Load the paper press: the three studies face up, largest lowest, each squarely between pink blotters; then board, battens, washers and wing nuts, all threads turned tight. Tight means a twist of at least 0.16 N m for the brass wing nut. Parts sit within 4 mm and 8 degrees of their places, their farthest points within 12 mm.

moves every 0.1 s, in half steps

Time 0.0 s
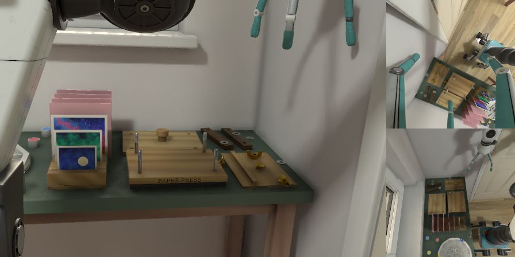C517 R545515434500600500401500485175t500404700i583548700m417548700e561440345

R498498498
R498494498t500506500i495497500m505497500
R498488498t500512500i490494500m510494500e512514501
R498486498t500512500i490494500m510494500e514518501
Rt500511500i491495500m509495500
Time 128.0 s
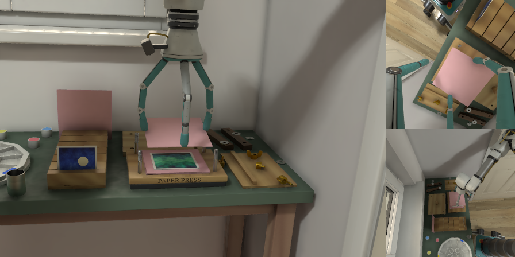C517 R497566458501600497481503598131t500430699i564535699m436535699e551458396

Ri474496501
Rm526496500
Ri473496501m527496500
Ri472496501m528496501
R498500500m529496501
R498506500i471496501
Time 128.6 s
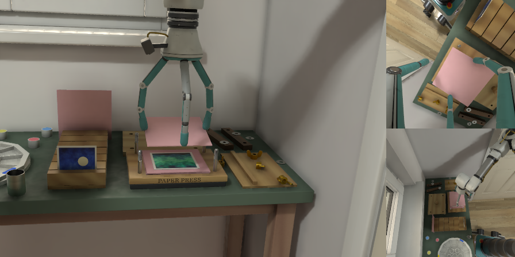C517 R497566458501600497481503598132t500430699i564535699m436536699e551458396

R498516500i470496501m530496501
R498528500
R498538500i469496501m531495501
R498542500502502500500i468496500m532495500
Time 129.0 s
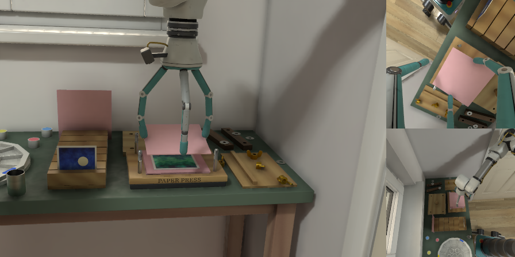C517 R497571458501600496481504598132t500430699i564536699m436536699e551460398

R498542500
R498540500i467495500m533494500
R498536498i466494500m534494500
R498530500
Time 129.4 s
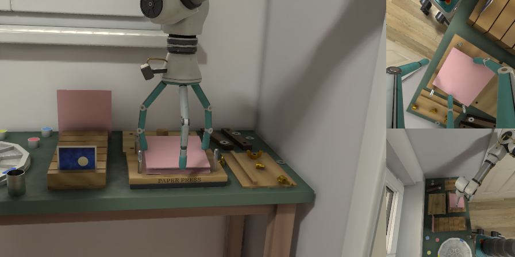C517 R497578459500600497482503598132t500430699i564536699m436536699e550463399

R498526498i465494500m535494500
R498518500m536494500
R498512500i464494500e497500508
Ri463493500m537493500
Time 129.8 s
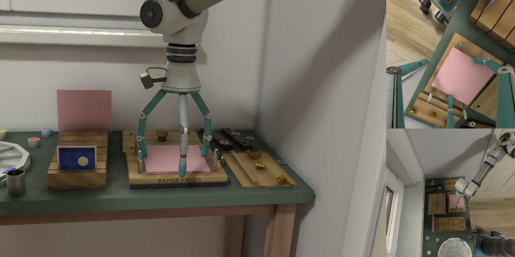C517 R497582459500600497482503598132t500430699i564536699m436536699e549464400

Rm538493500
Ri462493500
Rm539493499
R498498498i461493499m540493499
Ri460492499
Ri459492499m541493499
R498500498m542492499
R498502498t500494500i463495501m537495501
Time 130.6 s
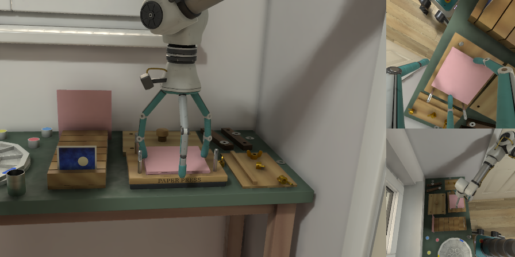C517 R497582459500600497482503598132t500430699i564536699m436536699e549464401

Rt500488500i469499503m532499503
Rt500486500i473502504m527502504
Ri475502504m525502504
Ri477500504m523500504
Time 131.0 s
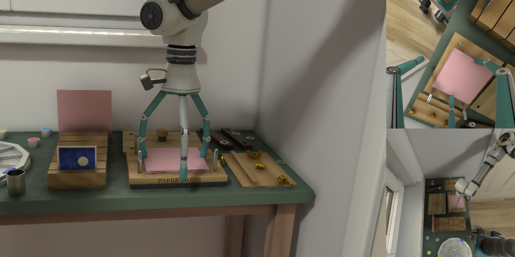C517 R497583459500600498482502598144t500417699i564541701m436541701e549464401

Ri479498503m521498503
R498500498i481497503m519497503
Ri483497502m517497502
Ri485497501m515497502
Ri487497501m513497501
Ri489497500m511497501
Ri492497500m509497500
Ri494497500m507497500
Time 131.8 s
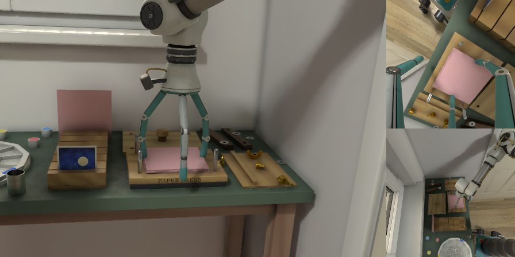C517 R497582459500600498482502598147t500415699i564543702m436543702e549464401

R498500496498500500500i496497500m505497500
Ri497497500m503497500
Ri499498500m501497500
R498500498i501499500m499498500
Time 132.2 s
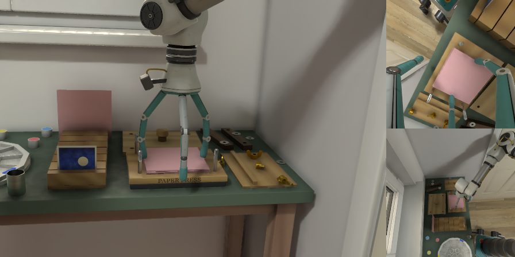C517 R497583459500600497482503598146t500415699i564541701m436541701e549464401

Ri503500500m497498500
Ri505500500m495499500
Ri507500500m494499500
Ri506501499m493500499
R498494498i505502499m495501499
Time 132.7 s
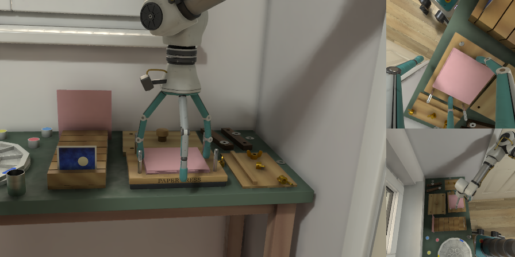C517 R497583459500600497482503598153t500415699i571541701m429540700e549464401

R498490500m496502499
R498482500i502501499m498502499
R498478498
R498474498
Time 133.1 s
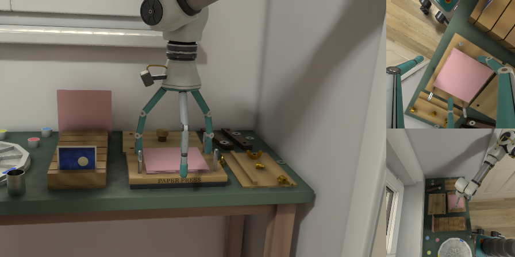C517 R497580459500600497482503598157t500415699i574542699m426542699e549463400

R496474498
R496482500
hold
R498496498
hold
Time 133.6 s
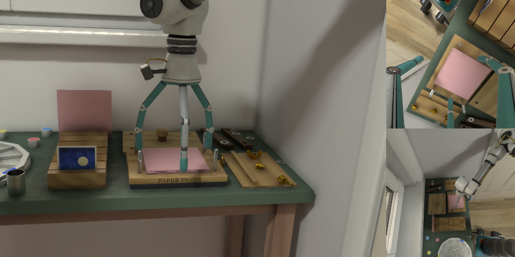C517 R497578459500600497482503598158t500415699i574543699m426542699e549462400

hold
R498494500t500507500i495497500m505497500
R498494502t500512500i490494500m510494500
R496492506498500500500t500513500i489494500m511494500
R495494510t500513500i489494500m511494500
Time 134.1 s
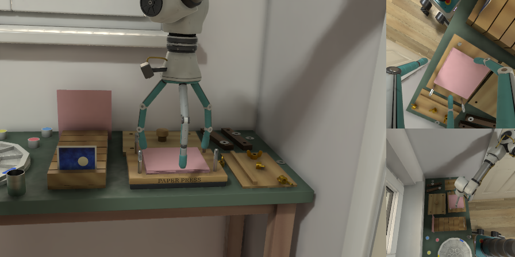C517 R497577459500600497482503598133t500428699i564537699m437536699e549462400

R495496512496500498500t500513500i489494500m511494500
R495496514t500513500i489494500m511494500
R495496514496500498500t500513500i489494500m511494500
R495496514496500500500t500513500i489494500m511494500
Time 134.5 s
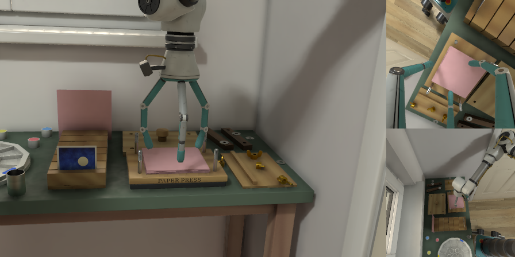C517 R496577462501600494482506598101t500445699i550529699m450529699e548463403

R495496516496500500500t500513500i489494500m511494500
R495496516496500500500t500512500i489494500m511494500
R495496516496500500500t500512500i490494500m510494500
R495498516494500498500t500512500i490494500m510494500
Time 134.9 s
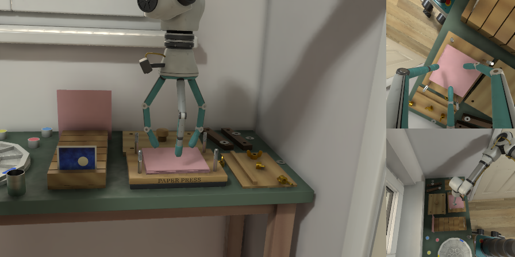C517 R496577465501600492482508598070t500461699i537521699m463521699e547464406

R495498516494500498500t500505500i490494500m510494500
R495498516494500498500t500505500i496497500m504498500
R495498516494500500500t500503500i496497500m504498500
R495498516i497498500m503498500
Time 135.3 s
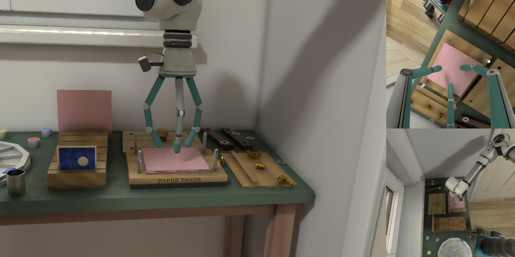C517 R495577467502599488482512598054t500468699i530517699m470517699e544465410

R495498518496500500500t500507499i490494498m510494498
R495498518496500498500t500501500i499500500m500499500
R495498518494500498500i501501500m499500500
R495500516494500498500
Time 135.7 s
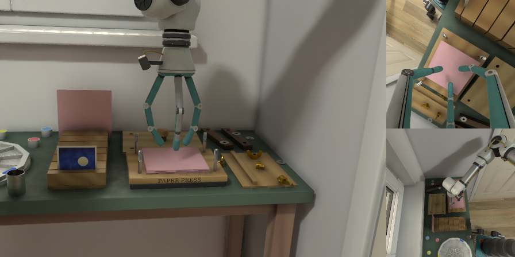C517 R495577470503599485482515597047t500470699i526515699m473515699e542466414

R495500516494500500500
R495500516494500500500t500499500
R495498518
R493500518494500498500
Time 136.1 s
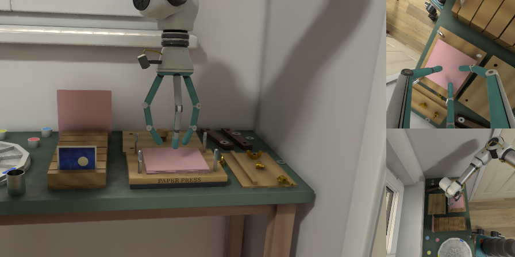C517 R494577473503598482482518597050t500469699i527516699m473515699e540467418

R495500518494500498500
R495500518
R495500516494500500500
R495500516494500500500
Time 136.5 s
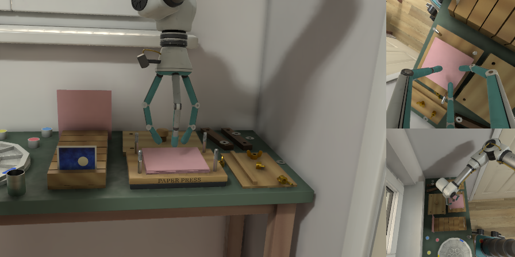C517 R494578476504597478482522596050t500468699i527516699m473515699e537468422

R495502516494500498500
R495502518494500498500
R495504520494500498500e476502530
R494504524494500498500
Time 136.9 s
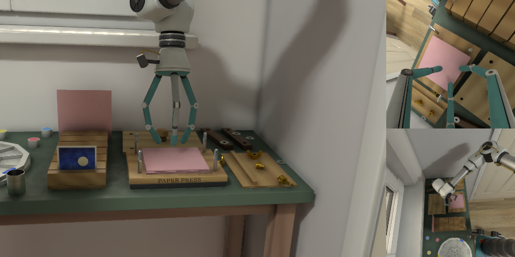C517 R493579480505597474482526595050t500468699i527516699m473515699e533469426

R492506527494500500500
R492506529494500500500
R492504522
hold
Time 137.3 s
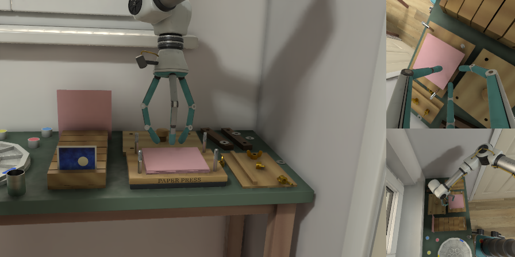C517 R492580484505596471482529594050t500468699i527516699m473515699e528470431

hold
hold
R498502498
R500508496
